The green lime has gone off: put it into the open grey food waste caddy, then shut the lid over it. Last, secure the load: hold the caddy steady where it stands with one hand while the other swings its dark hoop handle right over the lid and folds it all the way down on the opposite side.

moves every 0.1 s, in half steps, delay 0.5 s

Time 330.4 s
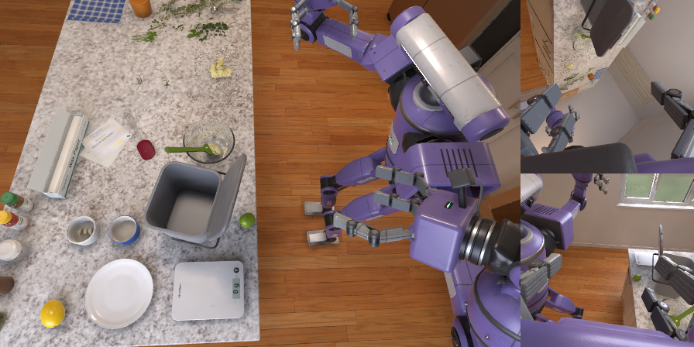C566 R552636401509535407402518497128e562693485 L550620290434556550427465442128e621658230

hold
R498508500e505504509 L498508500e490508501
R494524499500500498500e514512520 L494524499500500498500e472528500
R494540499e517526526 L492540501e460548501
R496548501e517534526 L494548501500500498500e460560501
R500544502e511534522 L500546500e464556501
R502534500500500500500e504528517 L504534500e469546502
R504532499e502526514 L504532500500500502500e473542503
R504534500e504528515 L502534498e473544503
R504534500e506528515 L504534499e471544502
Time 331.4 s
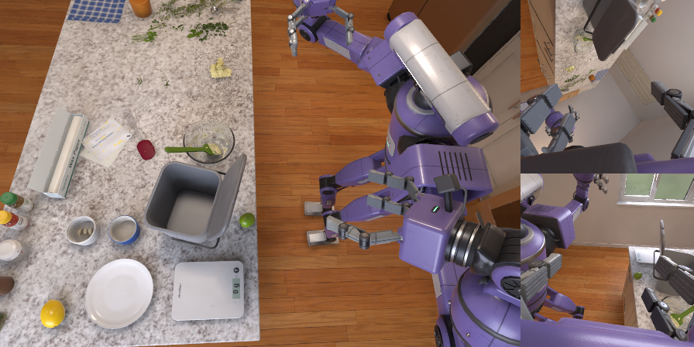C566 R550644401510535407402519497128e566698490 L549628290435557550426466442128e614668230

R504526500500500502500e504520515 L504526500e471534502
Re504506513 L504510500500500502500e477518503
R502500500 L504498500e488504502
hold
R500502500
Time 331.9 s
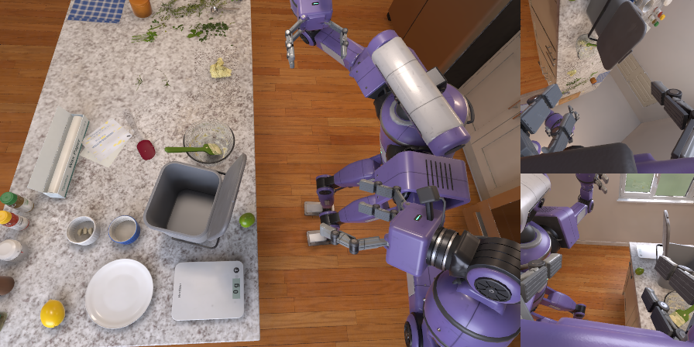C566 R551653401510535407402519497128e567705493 L549638290434557549427466442128e607679230

hold
R500502500500500500460 L498502500500500500460
R497506494500500500460 L494504499500502500460
R494510487502502502460 L487508494498504500460
R489518474506506503500 L473512489498506502500
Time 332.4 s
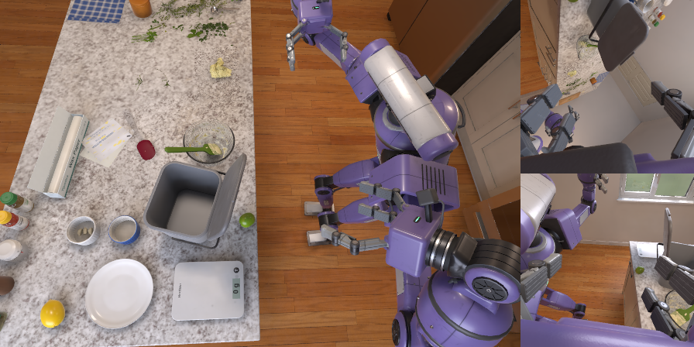C566 R552655401509535407402518497128e568706496 L550639290434556549427465441128e602684231

R485528462508510503464 L460516483498506502460
R478538447509512505500 L446520477498510504473
R474546436513514506500 L435524474495512505500
R471552430515518506500 L423530468493514505500
R471554426513518506500 L416534463493516505500
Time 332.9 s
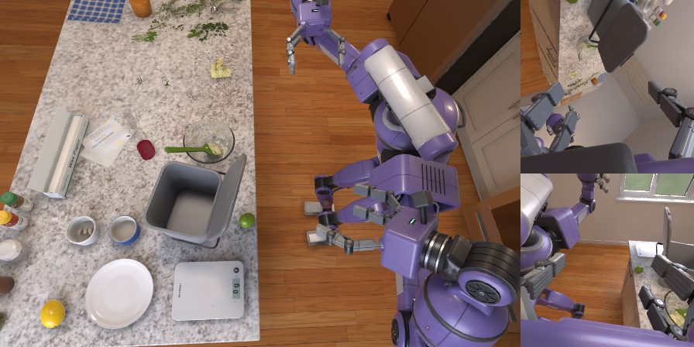C566 R551657399508536407401517498113e568707496 L548641289435556550426464443115e602684231

R471556426513518506500 L410534462493516505500
R469556426515518508500 L408534462493516505500
R469554426515518508500 L410534462493516507500
R469554426515520506500e423472442 L410534462493516507500
R474546436511516505500e427488438 L421530468493514505500
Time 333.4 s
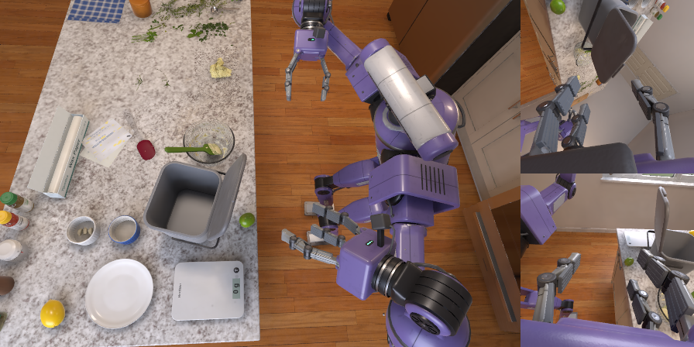C566 R544669382494547412402512513085e567698497 L530647282439557555421459454080e601688231

R480536451509512505500 L440522476495510505500
R485530460507512505500 L452516482497508506500e503454506
R487526462507510505500 L454512480497506506500e493450509
R487528462508510503500 L456516478496506503500e472474511
R483528462508510503500 L456518480496506503500e448512510
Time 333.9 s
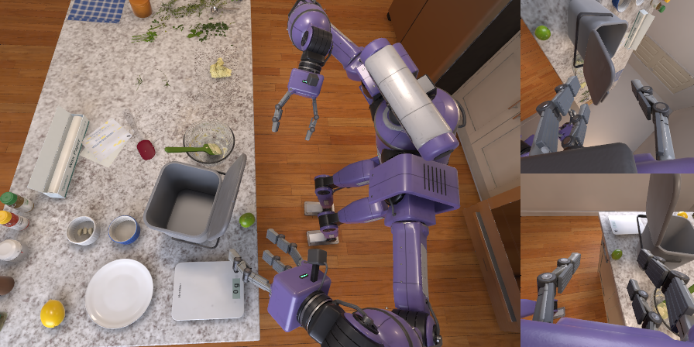C566 R535685360476559423405502531085e550684485 L503658271447558562416453473080e598680232

R483526462508508503500 L454514482498506504500e436532512
R485528462508508503500 L456520484498508504500
R480536451509512505500 L447530485495512505500
R476548436513516506500 L437548486493514505500
R471556430513516506500 L436564492491516505500
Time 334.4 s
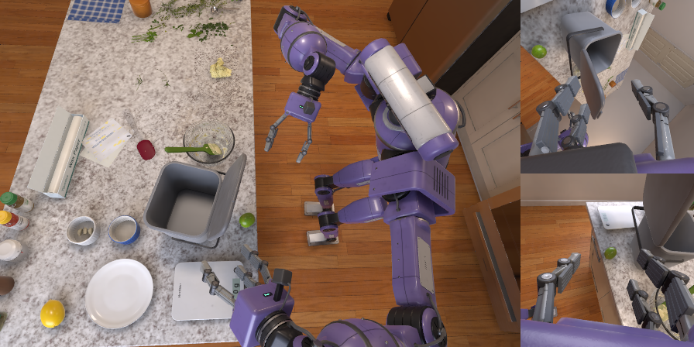C566 R531693349467564431408496540085e537683470 L491663265450559564416449481080e591673235

R468562432513514506500 L446574497491518505500
R471564444511512505500 L459580509493518505500
R474564452509510505500 L466586518491518507500
R476560465506508503500e492526455 L471594523491518507500
R479554475e497524477 L473598525491518505500
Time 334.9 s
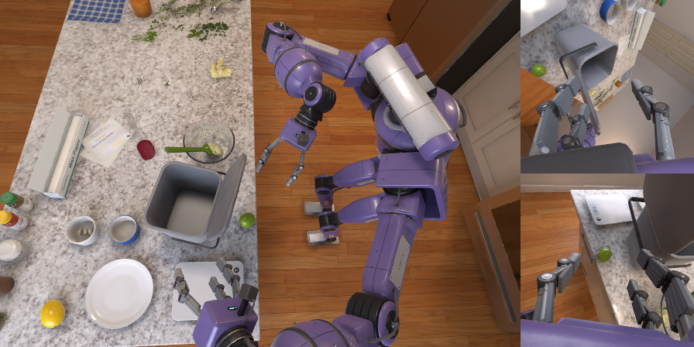C566 R524705334456569442414487550085e525685447 L476674261457560567417445495080e571681242

R484540484502502500500e500522486 L473598525491518505500
R489526493e501516492 L475596525493518507500
R497514496 L477590523493518507500
L479582522493516505500
R500500500 L482564518494512503500
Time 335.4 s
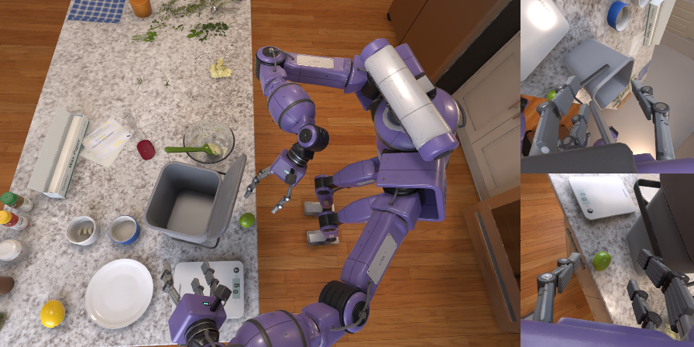C566 R518721322450572452419480555085e522690431 L466696265465563570420441513080e563688247

L486552516494510503500
L491538511496508501500
L493526507498504502500
L496514501
hold
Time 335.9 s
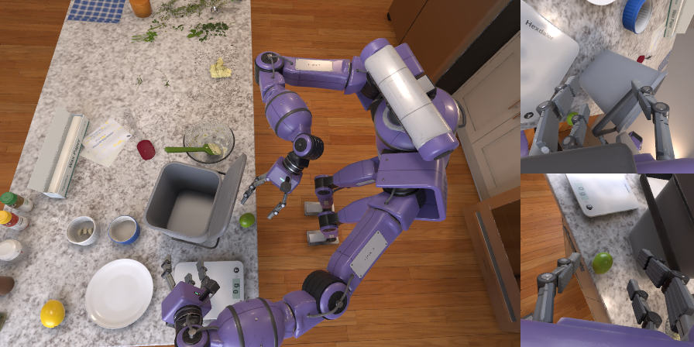C566 R516726320449572452419480556085e522694429 L459723272474566571428438531080e554699255

L500500500
hold
hold
R496508498
R491518493
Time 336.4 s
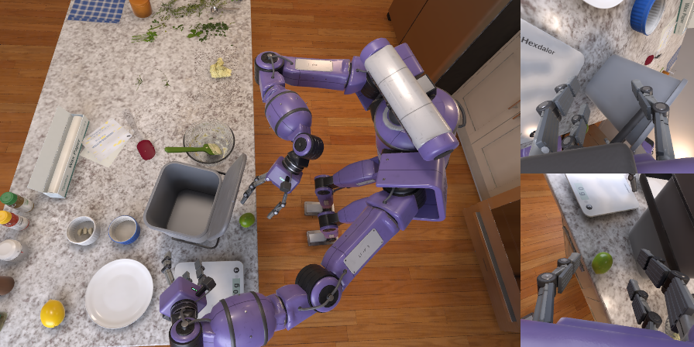C566 R516726320449572452419480556085e522694429 L458729274476567570430438535080e551700257

R485532488
R482542484500500502500
R480548481
R480550483
R482544486
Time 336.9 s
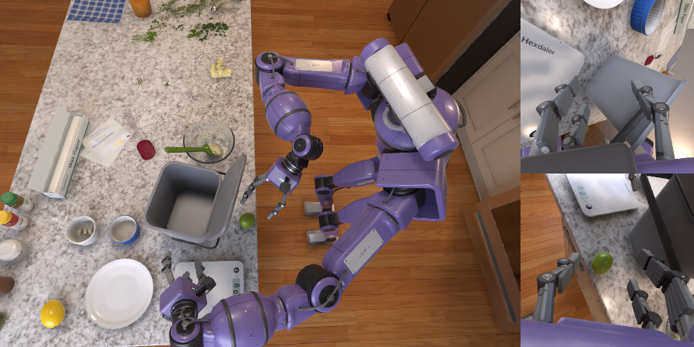C566 R515728320449572453419480556085e522695429 L458729274476567570430438535080e552700257

R485536488
R487528488e501510492
R489526491500502500500
R493520493
R495514495
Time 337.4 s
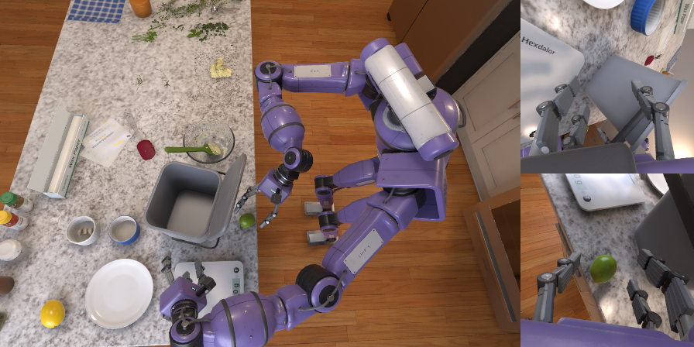C566 R509741315449572453420480556085e523704426 L458729274476567570430438535080e552700257

hold
R500502498
R500500500500500500460
R500500500500500500460
R500500500500500500460
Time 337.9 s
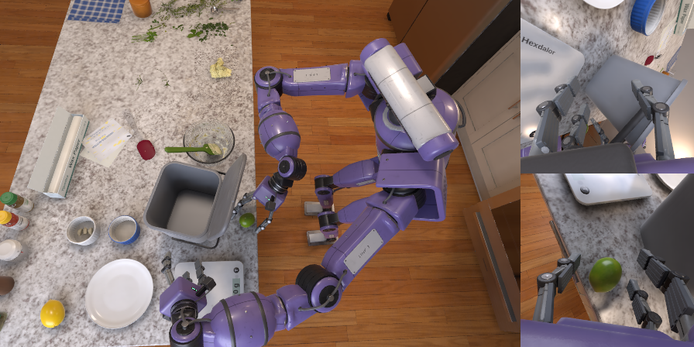C566 R507747313448572453420479556085e523706425 L458729274476567570430438535080e552701257

hold
R500500500500500500460
hold
hold
hold
hold
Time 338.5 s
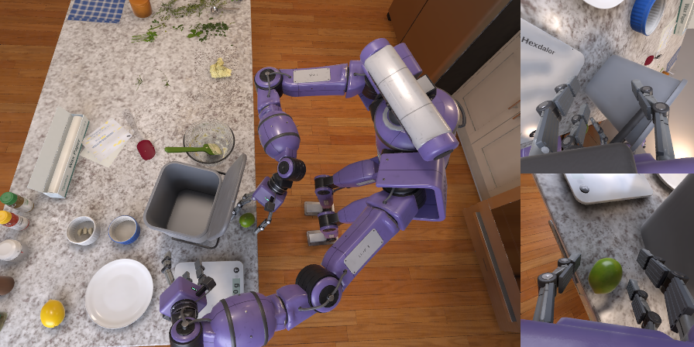C566 R506747312448572453420479556073e523707424 L458729274476567570430438535080e552701257

R500500500500500500496
hold
hold
R502488500
R504474500
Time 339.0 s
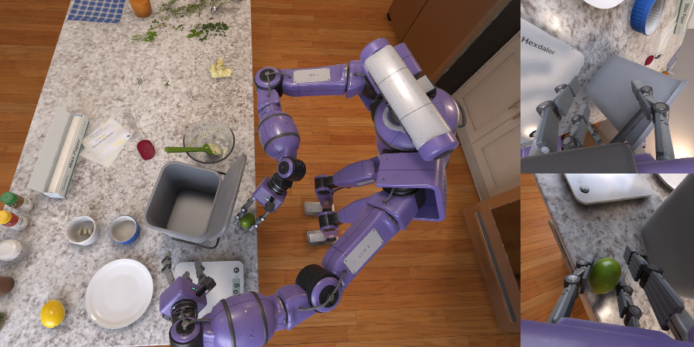C566 R506747312448572453420479556043e523707424 L458729274476567570430438535080e552701257

R507456509500498500500
R510440519
R514430534502498498500e495450528
R516428548504496497500e499444540
R518430563504496497500e503448557
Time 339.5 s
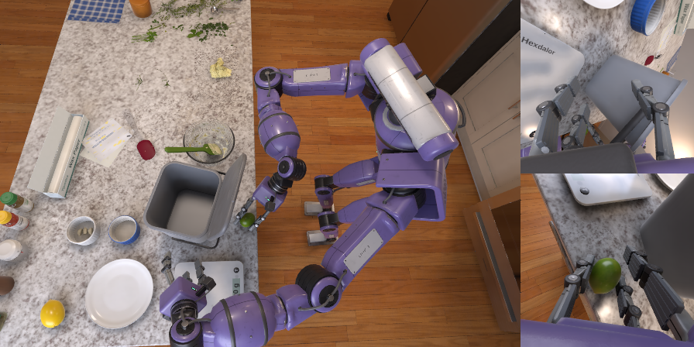C566 R507745313448572453420480556042e523706424 L458729274476567570430438535080e552701257

R517434573504496497500e510450568
R509438576505494495500e517452575
R497438574505492495500
R485442575507492493500
R472442575507490493500
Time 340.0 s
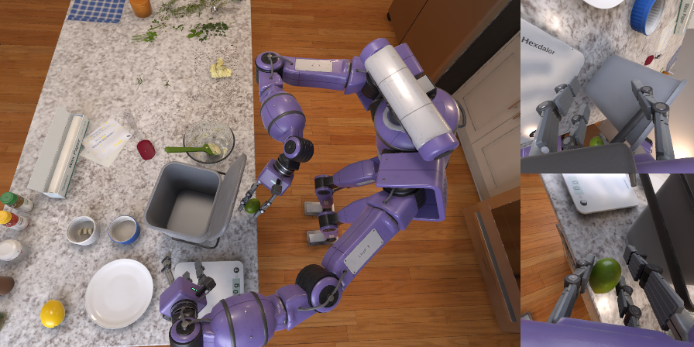C566 R511726324451573453418480553042e522693434 L458729274476567570430438535080e552701257

R463442572507490493500
R458444565507490493500
R448448546509490491500
R438454525509490491500
R428460499509490493500
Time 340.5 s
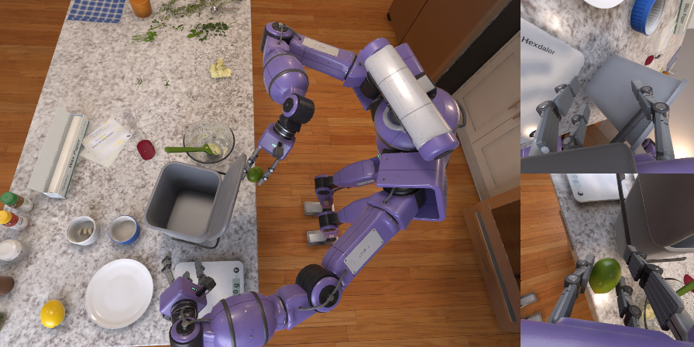C566 R510710342458578453414481547042e527683451 L458729274476567570430438535080e552700257

R420466480509488493500
R418472465509488493500
R419478456507490495500
R422488446506492497500
R427500436506494499500
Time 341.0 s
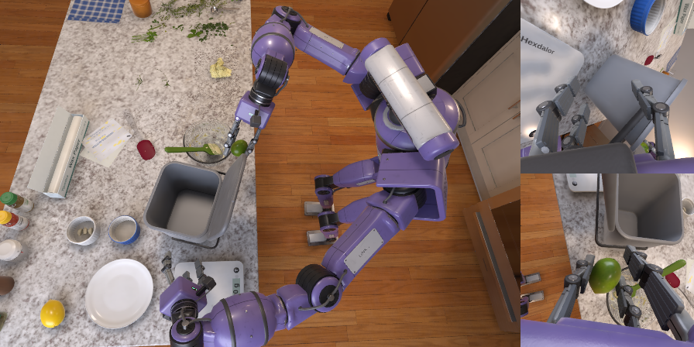C566 R494695355470585456407486535042e531674458 L458729274476567570430438535080e552701257

R435512427504496499500
R441520424502498500500
R448522431502500502500
R455520440502500502500
R467514456
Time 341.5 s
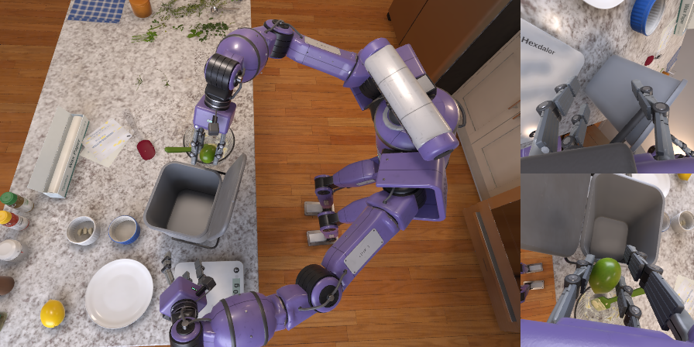C566 R472690342481589459403491524042e523670433 L458729274476567570430438535080e552701257

R479508471
R492504487500500502500
hold
hold
hold
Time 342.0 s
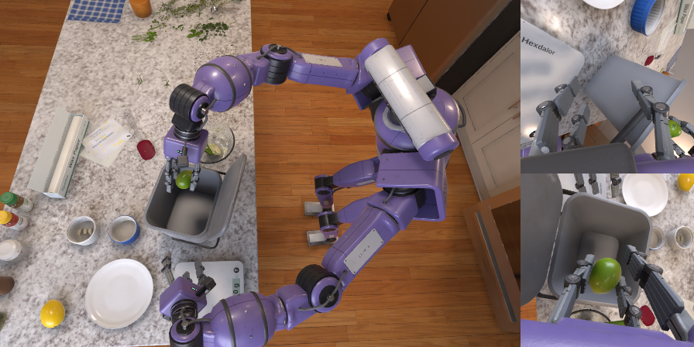C566 R459695324484590461403492522042e523668407 L458729274476567570430438535080e552700257

R499518496500500498500
R499538492502500496500
R500562488503502492500
R500580484503502490500
R502588480503500492500
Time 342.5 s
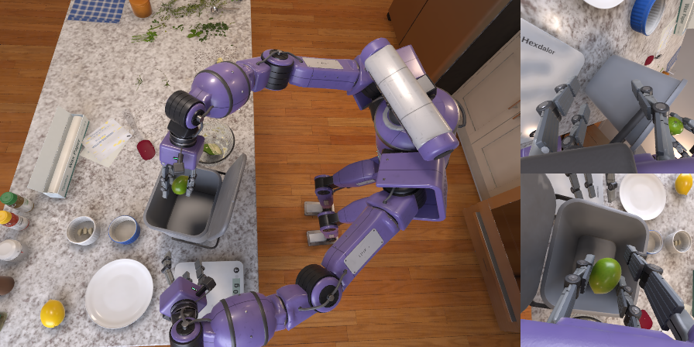C566 R458696323483590460403491522042e523668405 L458729274476567570430438535080e552700257

R501588480503500492500
R499586480
R499584480500500498500
R497578479
R496572481
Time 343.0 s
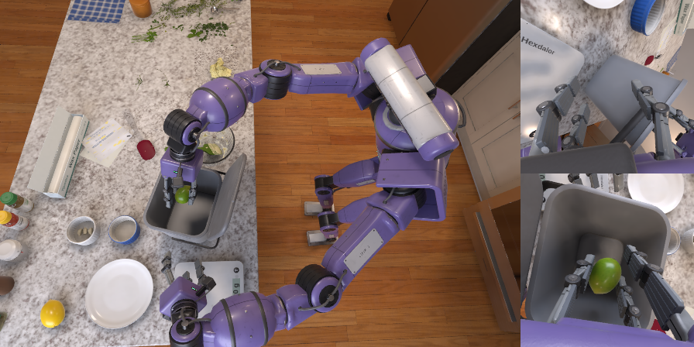C566 R458711320489592463403497522042e523674401 L458729274476567570430438535080e552700257

R498564488
R497550494
R498534498
R500520500500500500519
R502510500
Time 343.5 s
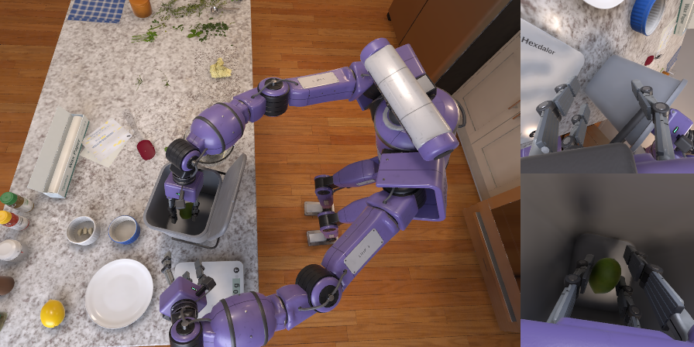C566 R457737313492593463402500522042e524687393 L458729274476567570430438535080e552700257

hold
hold
hold
hold
hold
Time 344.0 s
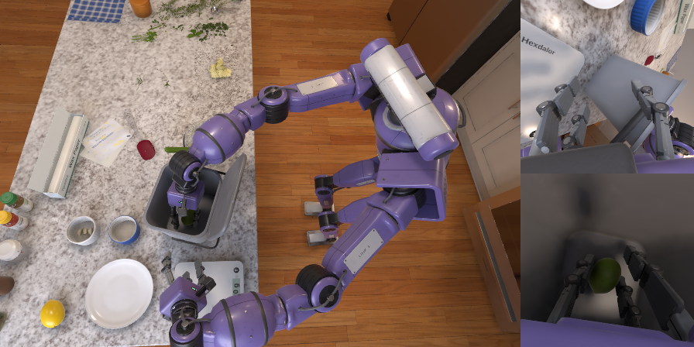C566 R457746312492593463402500522042e524692392 L458729274476567570430438535080e552700257

hold
hold
hold
hold
R500488502
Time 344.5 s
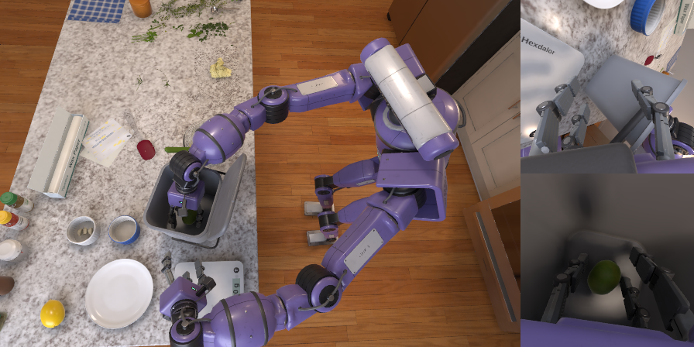C566 R457746312492593463402500522062e524692392 L458729274476567570430438535080e552700257

R500472504
R501450508
R503432510
R504414513
R506404515500500502500
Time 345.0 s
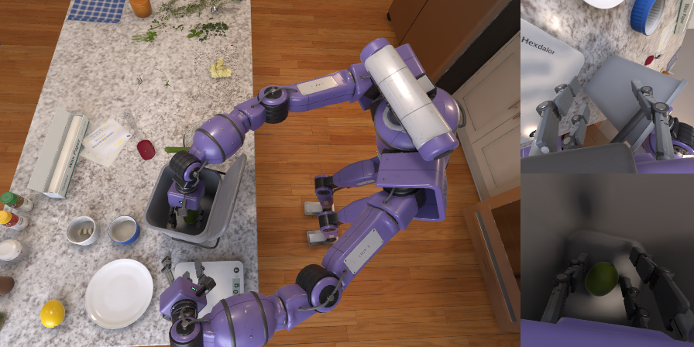C566 R457745313492593463402500522062e524692392 L458729274476567570430438535080e552700257

R506398517498500504500
R506398517498500504500
R510400517498500504500
R514402516495500505500
R516402516493498507500
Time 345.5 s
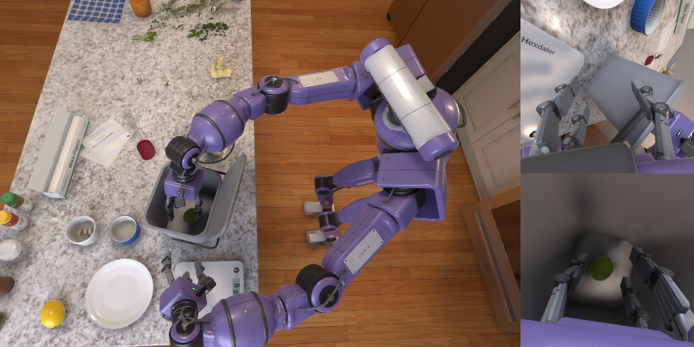C566 R458724316491593463402499522062e523681397 L458729274476567570430438535080e552700257

R520402517493498507500
R524402517493498507500
R524402517493498509500
R526404517493498509500
R530406518493500509500
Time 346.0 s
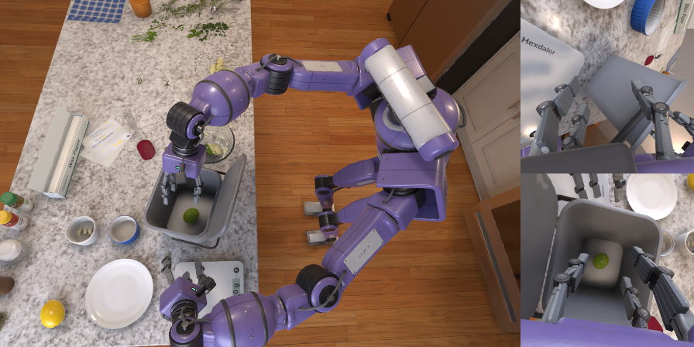C566 R461696320486590459403494522062e523668405 L458729274476567570430438535080e552700257

R540414517493500509500
R552422519495498509500
R566432518495498509500
R577442516493498507500
R583460510493498507500
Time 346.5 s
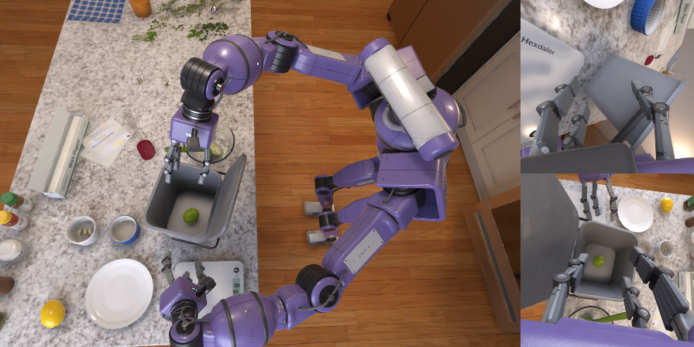C566 R468669325478585453403487522062e525657415 L458729274476567570430438535080e552700257

R586474505493498507500
R579490498495498505500
R567500492498498504500
R550506490498498502500
R531508492
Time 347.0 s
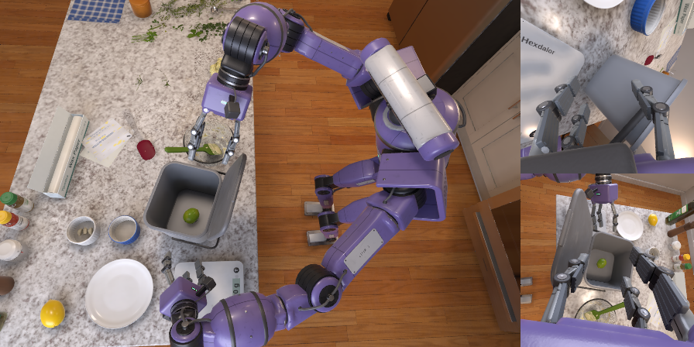C566 R485652330471580448405480522062e527651425 L458729274476567570430438535080e551700257

R515506496
hold
hold
hold
R497510496
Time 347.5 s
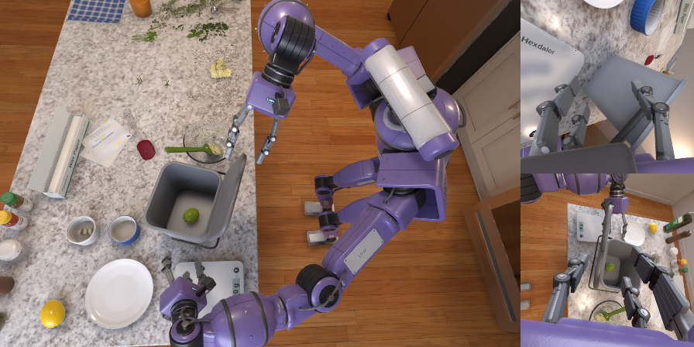C566 R504650329467577445406475522062e529650433 L458729274476567570430438535080e552700257

R493522489
R488538480
R483546476498500500500
R474544479
R466534486
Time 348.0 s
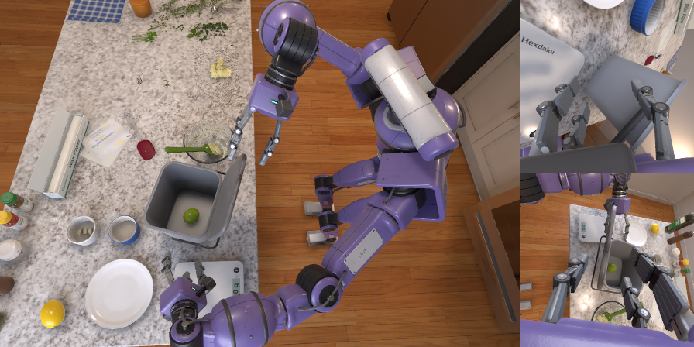C566 R504651328468577445405476521062e529650433 L458729274476567570430438535080e552700257

R448514499498500498500
R430498509497500494500
R417494516495500491500
R411498519493500491500
R413506521488500486500
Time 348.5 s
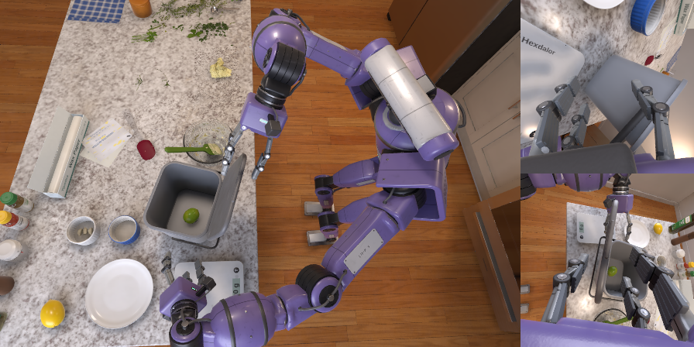C566 R498662323468577444405476522062e526656430 L458729274476567570430438535080e552700257

R419516522482500482500
R425528523479500477500
R431536524477500477500
R434544524478502479500
R436548524482502484500
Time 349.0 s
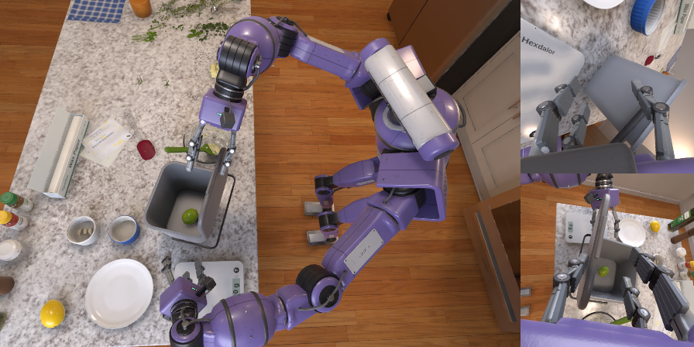C566 R476662327476576439403487522062e524661427 L458729274476567570430438535080e552700257

R442552525487502490500
R448554526493502495500
R458554527498502498500
R470552527
R480536530
